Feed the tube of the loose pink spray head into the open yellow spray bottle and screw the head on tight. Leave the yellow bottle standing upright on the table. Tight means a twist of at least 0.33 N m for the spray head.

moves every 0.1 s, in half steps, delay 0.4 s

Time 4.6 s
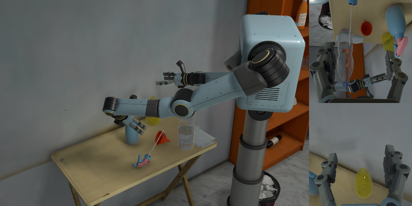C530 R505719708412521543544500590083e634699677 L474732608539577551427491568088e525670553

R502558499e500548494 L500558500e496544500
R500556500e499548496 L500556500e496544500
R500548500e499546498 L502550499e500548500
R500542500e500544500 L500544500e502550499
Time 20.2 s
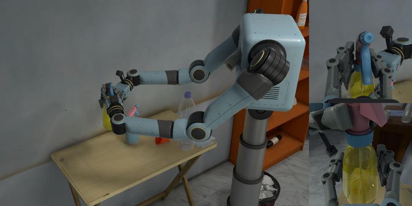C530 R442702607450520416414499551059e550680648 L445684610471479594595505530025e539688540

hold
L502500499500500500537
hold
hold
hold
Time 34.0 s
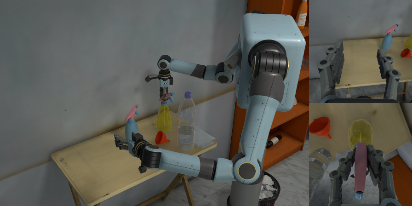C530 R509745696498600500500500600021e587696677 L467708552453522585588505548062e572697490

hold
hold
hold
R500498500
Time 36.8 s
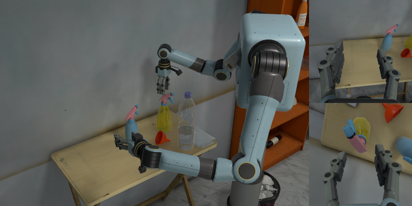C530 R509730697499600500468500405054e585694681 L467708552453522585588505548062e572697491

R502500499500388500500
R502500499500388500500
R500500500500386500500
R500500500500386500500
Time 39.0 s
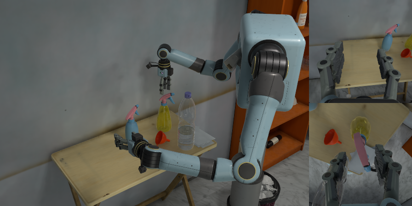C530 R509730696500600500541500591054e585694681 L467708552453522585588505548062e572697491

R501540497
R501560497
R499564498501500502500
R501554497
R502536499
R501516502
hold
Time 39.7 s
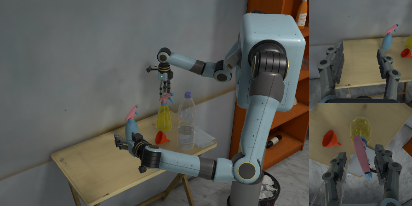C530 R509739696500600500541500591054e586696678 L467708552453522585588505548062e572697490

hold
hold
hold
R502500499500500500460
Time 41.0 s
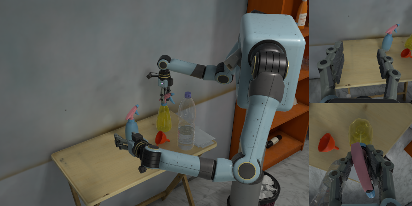C530 R509745696499600500540500591021e587696677 L467708552453522585588505548062e572697491

R500514500498506501500
R501516497498532501500
R501516497500564500500
R499516498500592500500
R502516499498608501500
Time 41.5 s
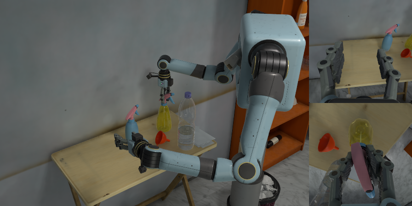C530 R509745696499600500542500591021e586696677 L467708551453522585588505548062e572697491

R502516499498614501500
R502516499498616501500
R502516499499618498500
R502516499497618499500
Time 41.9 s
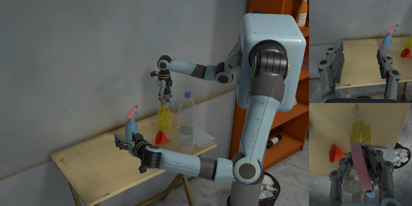C530 R509746696499600500584501555021e586696677 L467708551452522585588505548062e572697491

R502518499497618499500
R502520499497618499500
R504524499497618499500
R504526499497618499500
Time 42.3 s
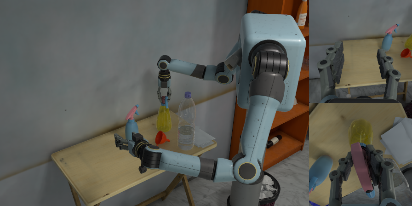C530 R509746696499600501597501478021e586696677 L467708551452522585588505548062e572697491

R504528499497618499500
R504530499497618499500
R504534499497618499500
R506536498498618501500
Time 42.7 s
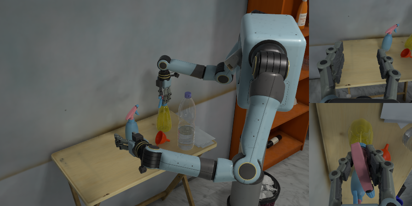C530 R508746696499600501551501414021e586696677 L467708551452522585588505548062e572697491

R506538498498618501500
R506540498498618501500
R506542498496618500500
R505544496496616500500
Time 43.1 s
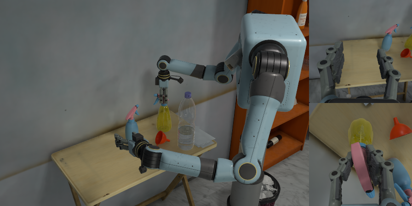C530 R508746696499600501472501404021e586696677 L467708551452522585588505548062e572697491

R505544496496616500500
R505544496497618499500
R505544496496618500500
R505544496496618500500
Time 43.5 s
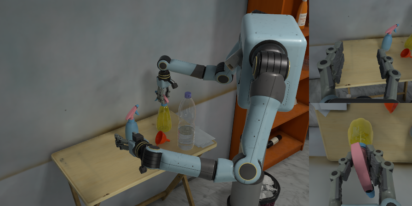C530 R508746697499600501407499462021e586696677 L467708551452522585588505548062e572697491

R503542497496618501500
R503542497497620499500
R506542498497620499500
R508542499497618499500
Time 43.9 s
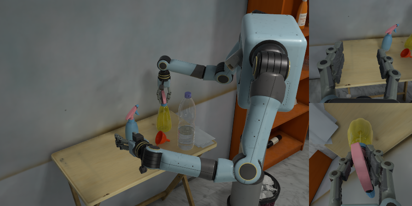C530 R508746696498600501409498541021e586696677 L467708551452522585588505548062e572697491

R508542499497606499500
R506542500497590497500
R506542500497556497500
hold
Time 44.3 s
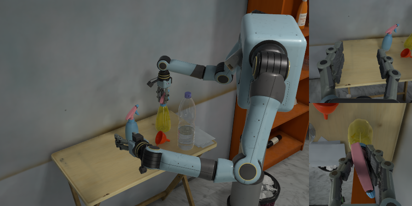C530 R508746696498600501456498590021e586696677 L467708551452522585588505548062e572697491

R508542499
hold
R508542499499504496500
R508530499
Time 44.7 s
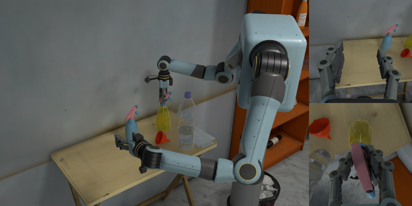C530 R508746696497600500495500600021e586696677 L467708551452522585588505548062e572697491

R509508501
R509498501
R506496500
hold
hold
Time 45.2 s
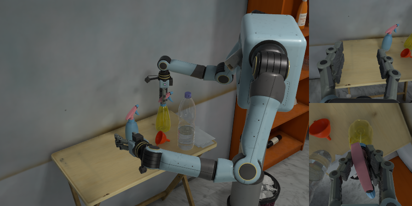C530 R508746696497600500496500600021e587697677 L467708551452522585588505548062e572697490

hold
hold
hold
hold
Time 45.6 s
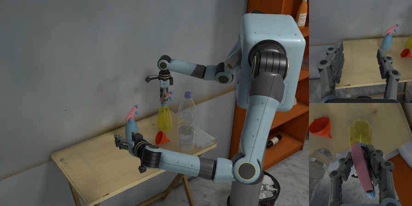C530 R509746696499600500497500600021e587696677 L467708552453522585588505548062e572697490

R500500500500500500540
R500500500500500500540
R500500500500500500540
R500500500500500500532
hold
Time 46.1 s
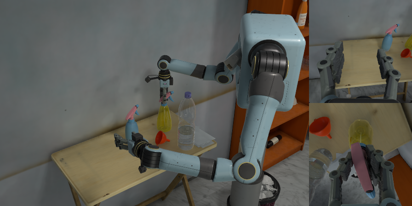C530 R509746696499600500497500600023e587696677 L467708552453522585588505548062e572697490

hold
hold
hold
R502492499
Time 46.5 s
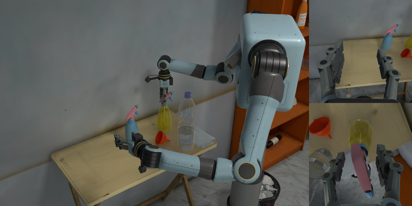C530 R509746696499600500497500600064e587696677 L467708552453522585588505548062e572697490

R500478500500498500500
R500456500501494502500
R502434499501490502500
R509430496504488505500
R520440492509484512500
R531458486514482520500
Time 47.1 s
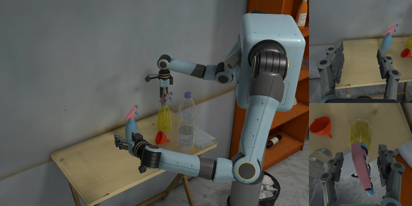C530 R509743696499600500496500600064e587696678 L467708552453522585588505548062e572697490

R542472481517482526500
R545480478517482528500
R545482478517482528500
R539482478516484524500
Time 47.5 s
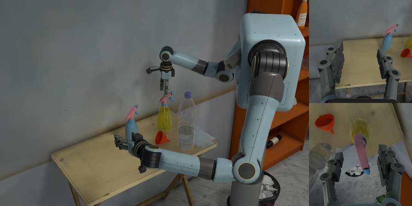C530 R511730695493600504487495599064e593697681 L467708552453522585588505548062e572697490

R528486484511488517500
R518492491506492510500
hold
hold
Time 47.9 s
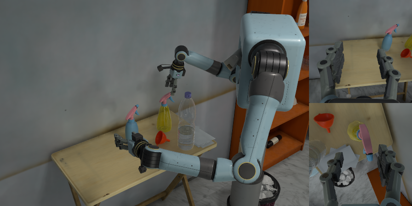C530 R520726691473595515477479595064e613699682 L467708552453522585588505548062e572697490

hold
hold
hold
hold
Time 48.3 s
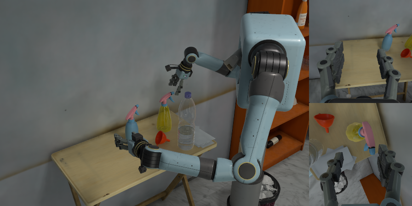C530 R523724689466592517474473593064e618698682 L467708552453522585588505548062e572697490

hold
hold
hold
hold
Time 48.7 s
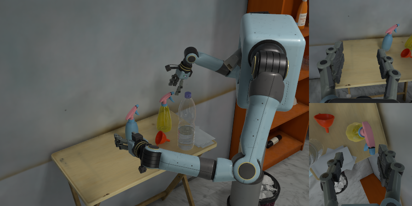C530 R523724689466592517474473593064e618698682 L467708552453522585588505548062e572697490

hold
hold
hold
hold
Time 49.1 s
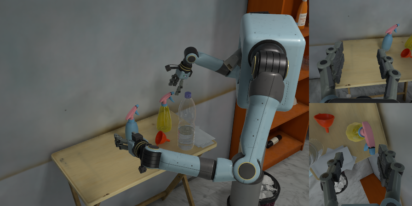C530 R523724689466592517474473593064e618698682 L467708552453522585588505548062e572697490

done
